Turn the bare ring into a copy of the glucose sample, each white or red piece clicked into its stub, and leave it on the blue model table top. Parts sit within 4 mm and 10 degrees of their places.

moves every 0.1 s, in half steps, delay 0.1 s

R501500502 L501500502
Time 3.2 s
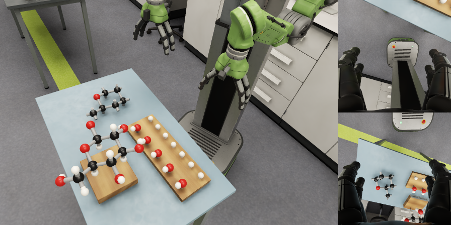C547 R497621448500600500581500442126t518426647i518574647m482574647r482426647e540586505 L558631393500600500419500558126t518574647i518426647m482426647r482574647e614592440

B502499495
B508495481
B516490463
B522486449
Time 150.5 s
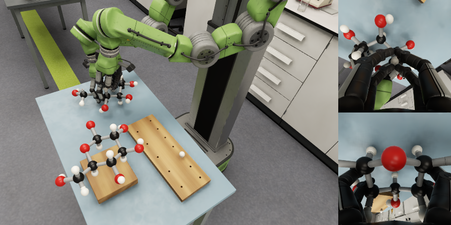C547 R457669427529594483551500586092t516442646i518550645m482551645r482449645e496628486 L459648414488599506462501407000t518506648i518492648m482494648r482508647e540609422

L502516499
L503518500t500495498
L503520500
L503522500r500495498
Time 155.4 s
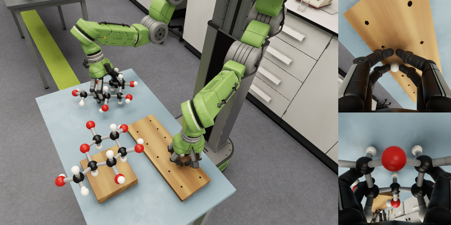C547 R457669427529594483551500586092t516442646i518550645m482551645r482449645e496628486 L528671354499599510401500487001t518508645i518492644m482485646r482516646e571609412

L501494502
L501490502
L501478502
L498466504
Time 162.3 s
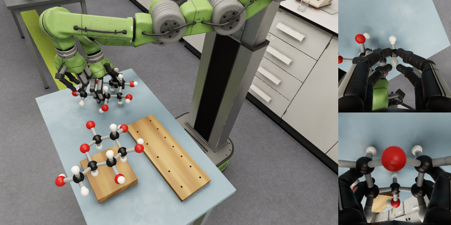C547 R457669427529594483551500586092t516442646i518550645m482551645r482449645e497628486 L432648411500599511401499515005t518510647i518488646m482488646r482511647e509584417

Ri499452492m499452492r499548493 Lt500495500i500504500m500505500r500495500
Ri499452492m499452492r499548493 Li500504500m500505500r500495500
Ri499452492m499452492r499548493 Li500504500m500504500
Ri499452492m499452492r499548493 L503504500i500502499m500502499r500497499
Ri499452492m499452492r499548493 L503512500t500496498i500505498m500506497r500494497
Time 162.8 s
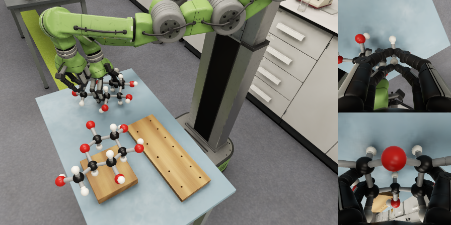C547 R457669427529594483551500586092t516442646i518550645m482551645r482449645e496628486 L432648411500599511401498515000t518505647i518492647m482493647r482507648e509584417

Ri499452492m499452492r499548493 L504518499
Ri499452492m499452492r499548493 L507524499i500505498
Ri499452492m499452493r499548493 L507528499
Ri499452492m499452493r499548493 L507530499
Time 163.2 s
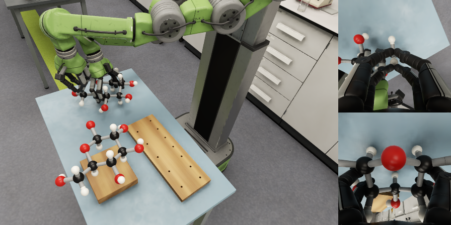C547 R456669427529594483551499586092t516442646i518550645m482551645r482449645e496628485 L432649411499599512401498515000t518505647i518492647m482492646r482507647e508584416

Ri499452492m499452493r499548493
Ri499452492m499452493r499548493
Ri499452492m499452493r499548493 L510516499
Ri499452492m499452493r499548493 L510506499
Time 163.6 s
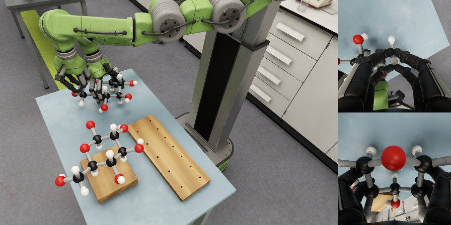C547 R456669427530594484551498586092t516442646i518550645m482551645r482449645e495628485 L432649411499599512401497515000t518505647i518492647m482492646r482507646e508584416

Ri499452492m499452493r499548493 L507496502i500504498
Ri499452492m499452492r499548493 L506490500497500500500r500493498
Ri499452492m499452492r498548493 L504490502
Ri498452492m498452492r498548493 L504494502
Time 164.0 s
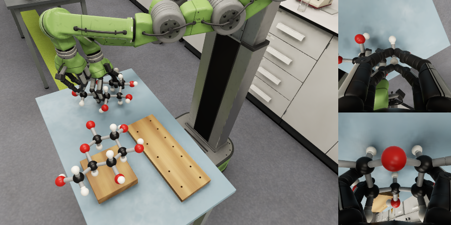C547 R456669427529594483551500586092t516442646i518550645m482551645r482449645e496628486 L432648411500599511401498515000t518505647i518492646m482493646r482506647e509584416

Ri498452492m498452492r498548493
Ri498452492m498452492r498548493 Lm500505498
R503496500i498452492m498452492r498548493 Lt500497498
Ri498452492m498452492r498548493 Lr500495497
Ri498452492m498452492r498548493
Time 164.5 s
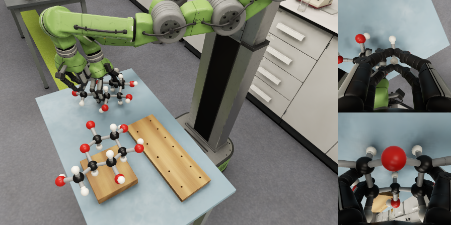C547 R457669427529594483551500586092t516442646i518550645m482551645r482449645e497628486 L432647411500599511401498515000t518505646i518492646m482493646r482506647e509584417

Ri498452492m498452492r498548493 Lr500495498
R503498500t502530500i499458495m499458495r499541496 Lt500498499i500503498m500504498
Rt501513501i499482501m499482501r499518501 L506482498t500504500i500497499m500498499r500502499
Rt500499500i500500501m500500501r500500501 L509464492t500519501i500483501m500483501r500518501
Ri500500501m500500501r500500501 L520448477t500527501i500472502m500471501r500530501
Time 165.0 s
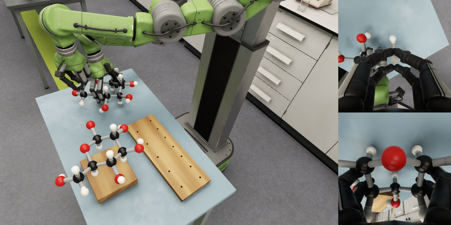C547 R457669427529594483551500586095t516441645i518552646m482553645r482448645e497628486 L433645411500599511401498515000t518507646i518491645m482492646r482507646e509584417

Rt500500501i500499501m500499501r500501501 L535438458t500528500i500473501m500472500r500529500
Rt500500501i500498501m500498501r500501501 L549434438r500519499
Rt500498500i500501500m500501500r500499500 L560434426m500492499
Rt501493500i500510500m500509500r500490500 L562440425t500502500i500498500r500503500
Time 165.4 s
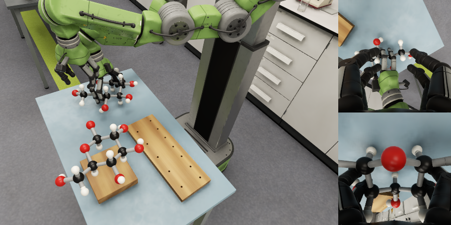C547 R457669427529594483551500586103t516437646i518556646m482557646r482444646e497628486 L441632400499599511401497515059t518537647i518463647m482464646r482537647e514583413

Rt502489500i500517500m500516500r500483500 L554448431
R498486501t503489500i500518499m500518499r500482499 L543458446
R494470505t502496501i500507500m500508500r500493500 L531468462
R492466507t501502501i500500501m500500501r500501501 L518480479
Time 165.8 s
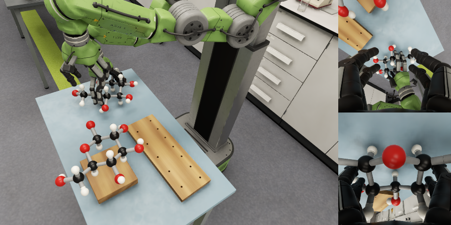C547 R456667427529594483551500586126t518425645i518574646m482574645r482426645e496628486 L451621387499599511401497515060t518538647i518462647m482462646r482538647e522579407

R494468505t500504501i500497501m500496501
R497468505m500497501
R497468505
R495462504r500501500
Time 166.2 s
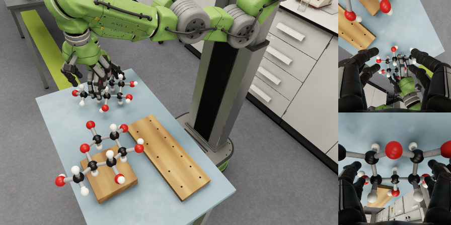C547 R455661428529594483551500586126t519429647i518571647m482571646r482428647e495623485 L453620386500599511401498515060t518538647i518462647m482462646r482538647e523577406

R490442504
R486422502
R482412495
R480410486
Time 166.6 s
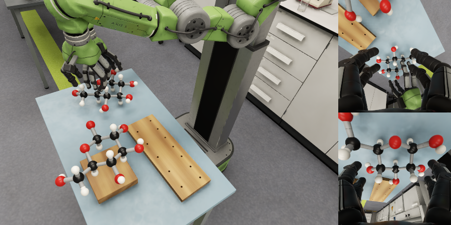C547 R452647429529594483551500586126t519429647i518571647m482571647r482429647e494611485 L453620386500599511401498515060t518538647i518462647m482462646r482538647e523577406

R479418482
R480430480
R483448483
R485464486
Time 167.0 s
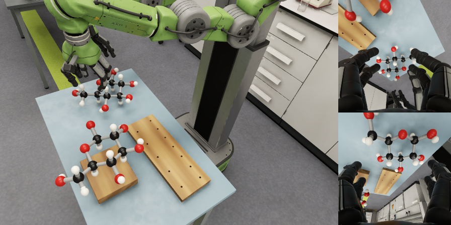C547 R447631425529594483551500586126t519429647i518571647m482571647r482429647e489594481 L453620386500599511401498515060t518538647i518462647m482462646r482538647e523577406

R493480492
Re495478497
Re499484498
Re496488498
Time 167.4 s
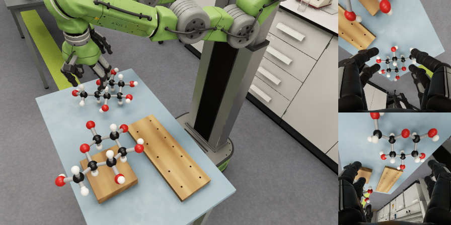C547 R445628423529594483551500586126t519429647i518571647m482571647r482429647e487589480 L452620386500599511401498515060t518538647i518462647m482462646r482538647e523577406

Re496488498
Re496488498
hold
hold
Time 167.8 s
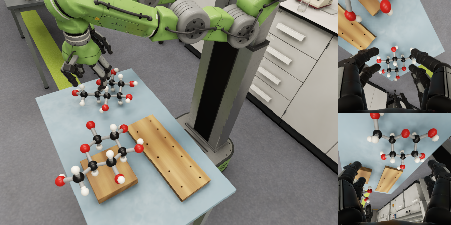C547 R445628423529594483551500586126t519429647i518571647m482571647r482429647e487589480 L453620386500599511401498515060t518538647i518462647m482462646r482538647e523577406

hold
hold
hold
hold
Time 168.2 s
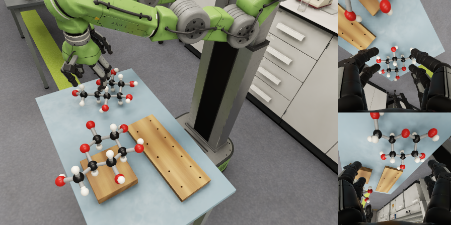C547 R445628423529594483551500586126t519429647i518571647m482571647r482429647e487589480 L453620386500599511401498515060t518538647i518462647m482462646r482538647e523577406

done
